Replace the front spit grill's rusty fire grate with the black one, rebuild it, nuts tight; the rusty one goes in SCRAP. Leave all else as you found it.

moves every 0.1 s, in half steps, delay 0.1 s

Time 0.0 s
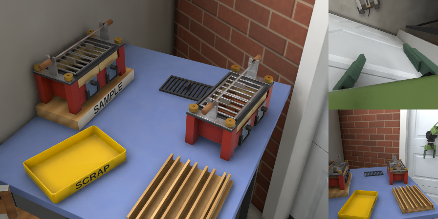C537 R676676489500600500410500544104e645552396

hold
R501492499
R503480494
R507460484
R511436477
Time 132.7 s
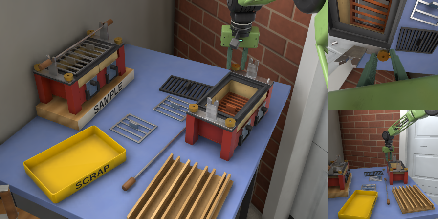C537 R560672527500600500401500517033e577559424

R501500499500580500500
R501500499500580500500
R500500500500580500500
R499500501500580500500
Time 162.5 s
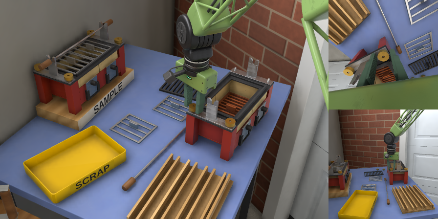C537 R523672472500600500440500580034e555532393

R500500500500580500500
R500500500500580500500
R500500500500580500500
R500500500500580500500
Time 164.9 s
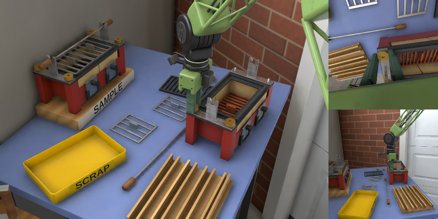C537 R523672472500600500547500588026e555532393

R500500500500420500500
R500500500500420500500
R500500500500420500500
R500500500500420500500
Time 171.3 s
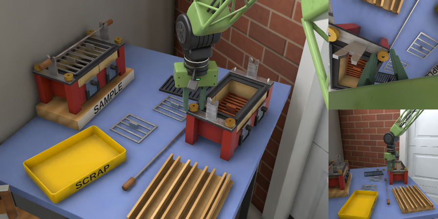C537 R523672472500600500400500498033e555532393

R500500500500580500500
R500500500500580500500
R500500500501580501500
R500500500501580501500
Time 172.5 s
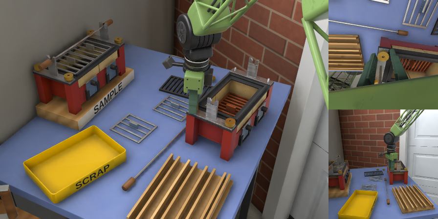C537 R523672473500600500526500597033e555532393

R500500500500580500500
R500500500500580500500
R500500500500568500500
R500500500500536500500
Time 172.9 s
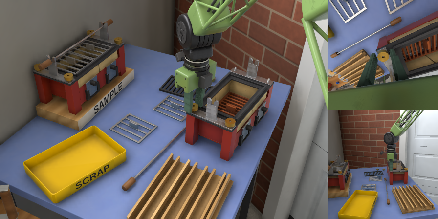C537 R523672472500600500576500565033e556532393

R500500500500510500500
hold
R500500500500500500467
hold
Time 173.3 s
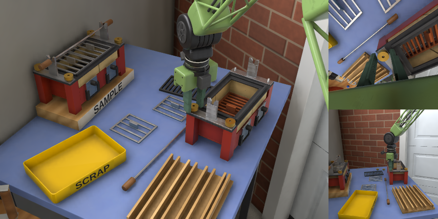C537 R523672472500600500582500557033e556532393

hold
hold
hold
hold
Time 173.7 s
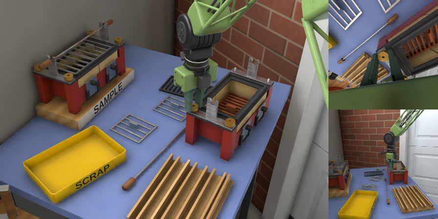C537 R523672473500600500582500557025e556532393

R500500500500486500500
R500500500500456500500
R500500500500430500500
R500500500500420500500
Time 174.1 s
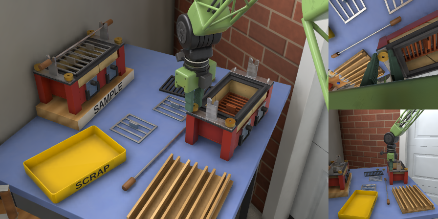C537 R523672472500600500568500574024e555532393

R500500500500420500500
R500500500500420500500
R500500500500420500500
R500500500500420500500
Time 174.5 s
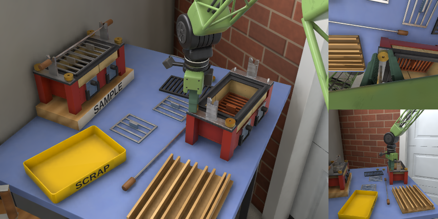C537 R523672472500600500512500599024e555532393

R500500500500418500500
R500500500500418500500
R500500500500420500500
R500500500500420500500
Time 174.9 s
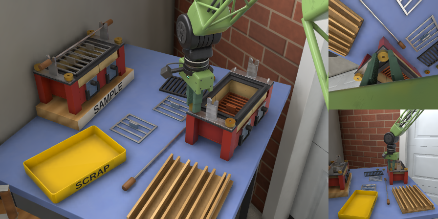C537 R523672472500600500452500588024e555532392

R500500500500420500500
R500500500500420500500
R500500500500420500500
R500500500500418500500
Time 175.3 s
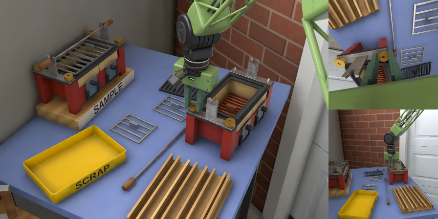C537 R523672472500600500414500551024e555532392

R500500500500418500500
R500500500500420500500
R500500500500420500500
R500500500500420500500
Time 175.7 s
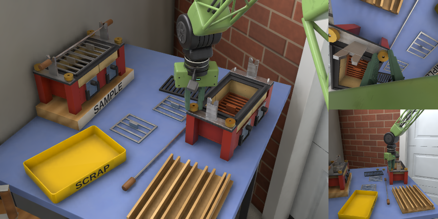C537 R523672472500600500401500484024e555532392

R500500500500420500500
R500500500500420500500
R500500500500420500500
R500500500500418500500
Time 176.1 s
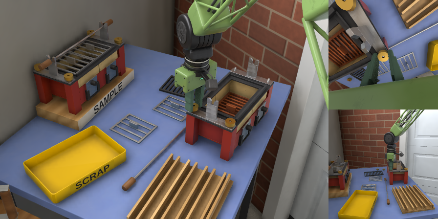C537 R523672472500600500429500430024e556532392

R500500500500418500500
R500500500500420500500
R500500500500420500500
R500500500500420500500
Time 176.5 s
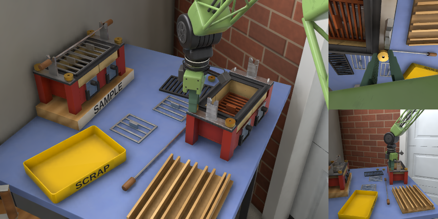C537 R523672472500600500483500401024e556532392

R500500500500420500500
R500500500500420500500
R500500500500420500500
R500500500500418500500
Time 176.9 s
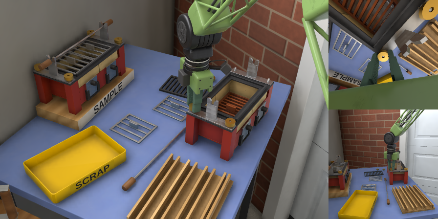C537 R523672472500600500536500407024e556532392

R500500500500418500500
R499500499500420500500
R499500499500420500500
R500500500500420500500
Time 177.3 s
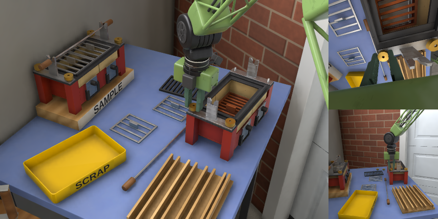C537 R523672473500600500588500452024e556532392

R500500500500420500500
R500500500500420500500
R500500500500438500500
R500500500500470500500
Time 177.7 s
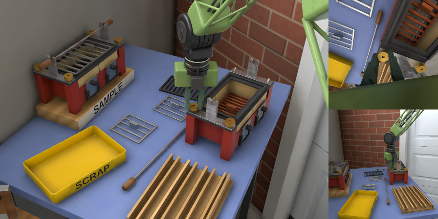C537 R523672473500600500600500509024e556532392

hold
hold
R500500500500500500510
R500500500500500500509
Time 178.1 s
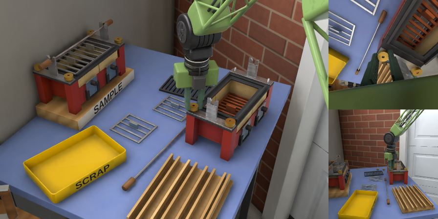C537 R523672473500600500599500517024e556532392

hold
hold
R500500500500506500500
R500500500500534500500
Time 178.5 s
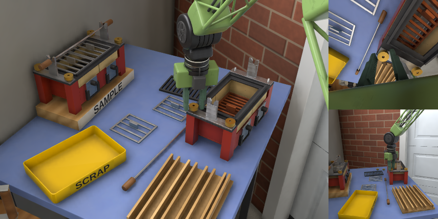C537 R523672473500600500599500517034e556532392

R500500500500564500500
R500500500500578500500
R500500500500582500500
R500500500500582500500
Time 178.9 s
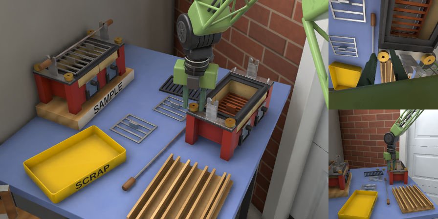C537 R523672473500600500595500469034e556532392

R500500500500580500500
R500500500500580500500
R500500500500580500500
R500500500500580500500
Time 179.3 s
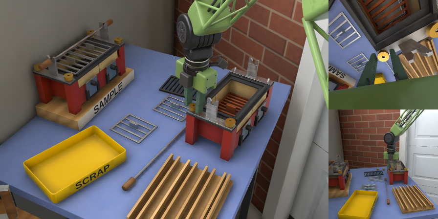C537 R523672473500600500559500419034e556532392

R500500500500580500500
R499500499500580500500
R499500499500580500500
R500500500500580500500
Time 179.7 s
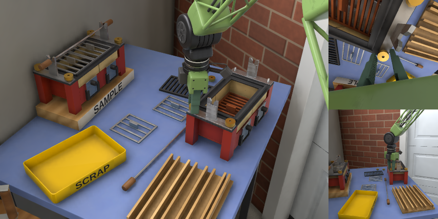C537 R523672472500600500509500400034e556532392

R501500501500582500500
R500500500500582500500
R500500500500580500500
R500500500500580500500
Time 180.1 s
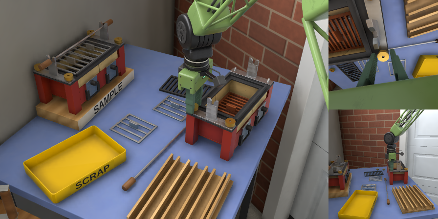C537 R523672472500600500449500414034e555532392

R500500500500580500500
R500500500500580500500
R500500500500580500500
R500500500500580500500
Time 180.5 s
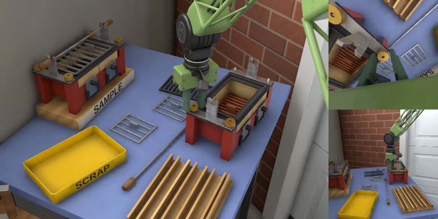C537 R523672472500600500406500466034e555532392

R500500500500580500500
R500500500500580500500
R500500500500582500500
R500500500500582500500
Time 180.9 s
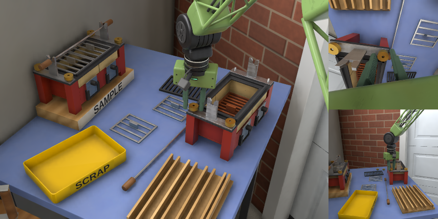C537 R523672472500600500402500519034e555532392

R500500500500580500500
R500500500500580500500
R500500500500580500500
R500500500500580500500
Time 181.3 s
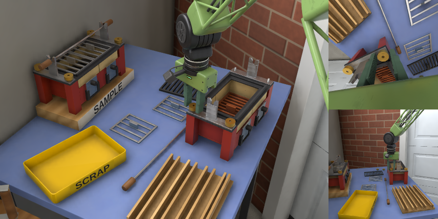C537 R523672473500600500437500578034e555532393

R500500500500580500500
R500500500500580500500
R500500500500580500500
R500500500500580500500
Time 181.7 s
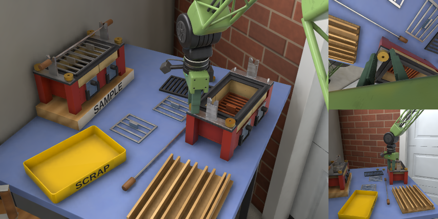C537 R523672473500600500486500599034e555532393

R500500500500582500500
R500500500500582500500
R500500500501580499500
R500500500501580499500
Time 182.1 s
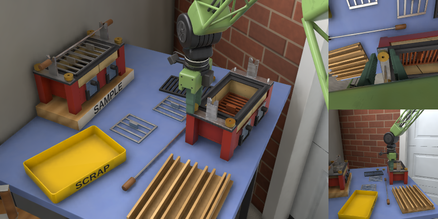C537 R523672473500600500553500585034e556532393

R499500499500570500500
R500500500500540500500
hold
hold
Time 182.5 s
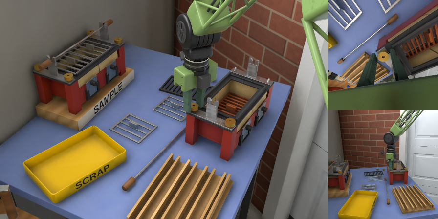C537 R523672473500600500583500556034e555532392

R500500500500498500466
hold
hold
hold
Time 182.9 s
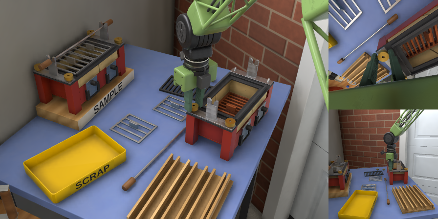C537 R523672473500600500582500557027e555532392

hold
hold
R500500500500490500500
R500500500500460500500
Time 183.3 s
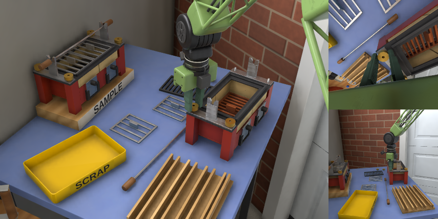C537 R523672473500600500582500557026e555532393

R500500500500432500500
R500500500500420500500
R500500500500420500500
R500500500500420500500
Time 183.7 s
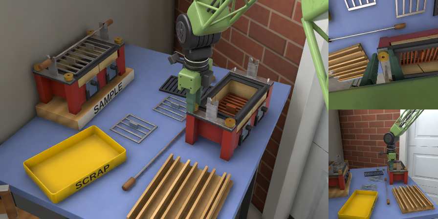C537 R523672473500600500543500590026e555532392

R500500500500420500500
R500500500500420500500
R500500500500418500500
R500500500500418500500
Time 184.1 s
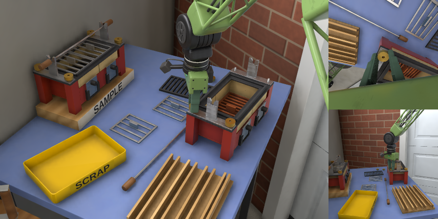C537 R523672472500600500483500599026e555532392

R500500500500420500500
R500500500500420500500
R500500500500420500500
R500500500500420500500
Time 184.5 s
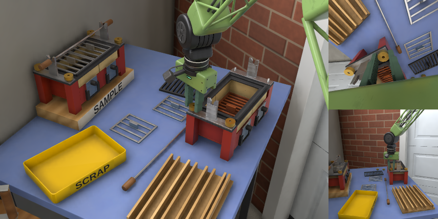C537 R523672472500600500429500570026e555532392

R500500500500420500500
R500500500500420500500
R500500500500418500500
R500500500500418500500
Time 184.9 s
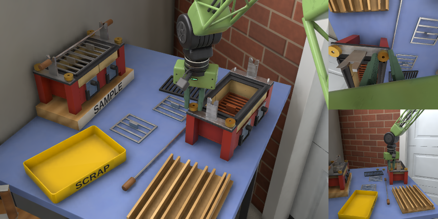C537 R523672472500600500401500516026e556532392

R500500500500420500500
R500500500500420500500
R500500500500420500500
R500500500500420500500
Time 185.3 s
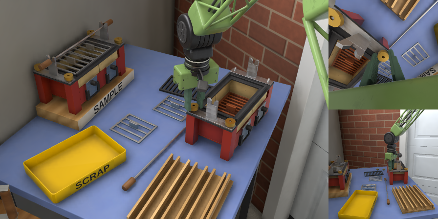C537 R523672472500600500410500456026e556532392

R499500501500420500500
R499500501500420500500
R499500501500418500500
R500500500500418500500
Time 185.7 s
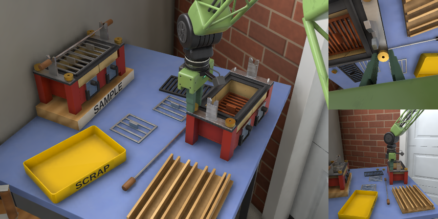C537 R523672472500600500452500412026e556532392

R500500500500420500500
R500500500500420500500
R499500499500420500500
R499500499500420500500
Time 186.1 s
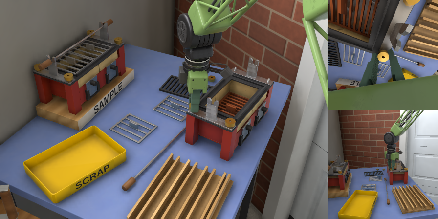C537 R523672472500600500512500401026e556532392

R499500499500420500500
R500500500500420500500
R500500500500418500500
R499500499500418500500
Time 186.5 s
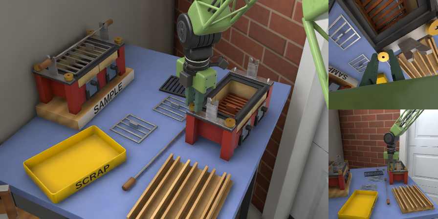C537 R523672473500600500567500426026e556532392

R499500499500420500500
R499500499500420500500
R499500499500420500500
R499500499500420500500
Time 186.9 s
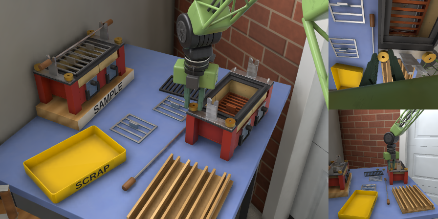C537 R523672473500600500598500479026e556532392

R500500500500434500500
R500500500500466500500
hold
hold
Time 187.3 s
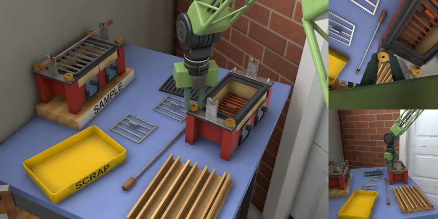C537 R523672473500600500599500517026e555532392

R499500499500500500510
R499500499500500500507
hold
hold
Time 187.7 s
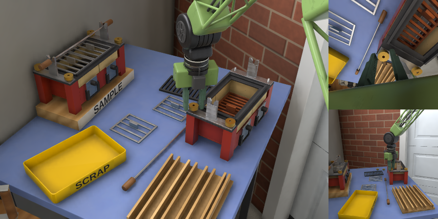C537 R523672472500600500599500517033e555532392

R500500500500504500500
R500500500500532500500
R500500500500564500500
R501500501500578500500
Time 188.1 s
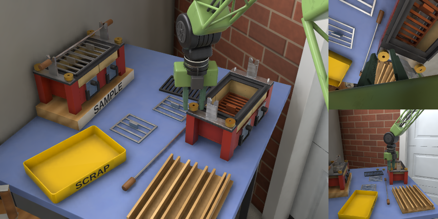C537 R523672472500600500600500500033e555532392

R500500500500580500500
R500500500500580500500
R500500500500580500500
R500500500500580500500
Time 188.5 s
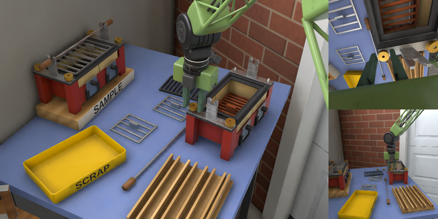C537 R523672472500600500582500442033e555532392

R500500500500580500500
R500500500500580500500
R500500500500582500500
R500500500500582500500
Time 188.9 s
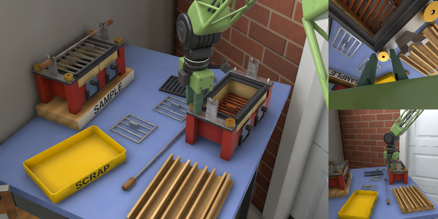C537 R523672472500600500541500409033e556532392

R500500500500580500500
R500500500500580500500
R500500500500580500500
R500500500500580500500
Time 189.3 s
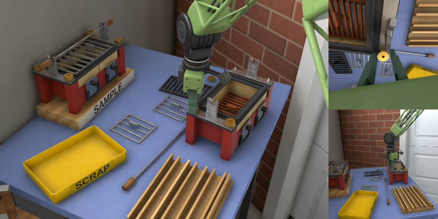C537 R523672472500600500472500404033e556532392

R500500500500580500500
R500500500500580500500
R500500500500580500500
R500500500500580500500
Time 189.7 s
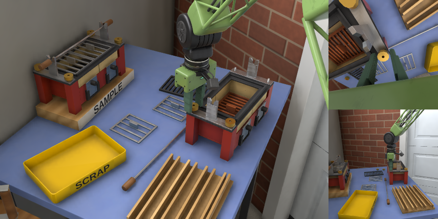C537 R523672472500600500422500438033e556532392

R500500500500582500500
R500500500500582500500
R500500500500580500500
R500500500500580500500
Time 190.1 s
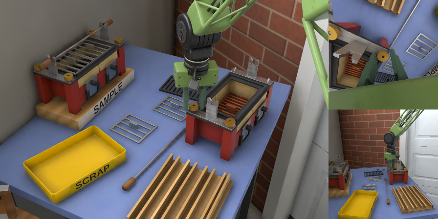C537 R523672472500600500400500495033e555532392

R500500500500580500500
R500500500500580500500
R500500500500580500500
R500500500500580500500
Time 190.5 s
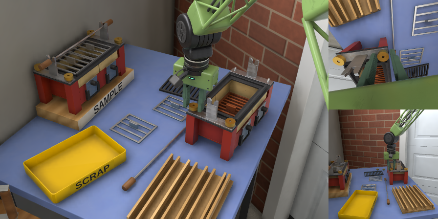C537 R523672473500600500416500554033e555532392

R500500500500580500500
R500500500500580500500
R500500500500580500500
R500500500500582500500
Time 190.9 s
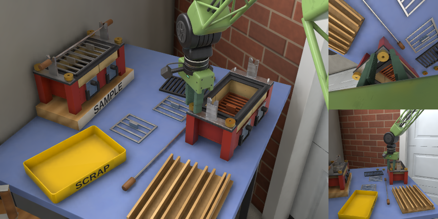C537 R523672473500600500462500593033e555532392

R500500500500582500500
R500500500500580500500
R500500500500580500500
R500500500500580500500
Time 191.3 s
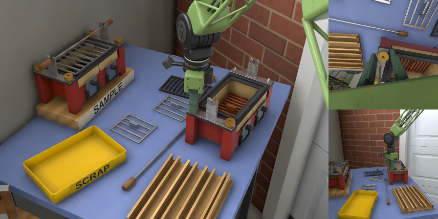C537 R523672473500600500516500599033e555532392

R500500500500580500500
R500500500500580500500
R500500500500572500500
R500500500500544500500
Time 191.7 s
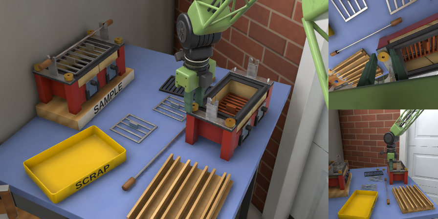C537 R523672473500600500575500567033e556532393

hold
hold
R500500500500498500467
hold
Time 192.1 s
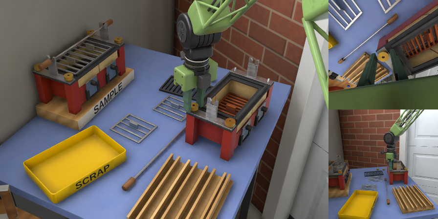C537 R523672473500600500582500557033e556532393

hold
hold
hold
hold
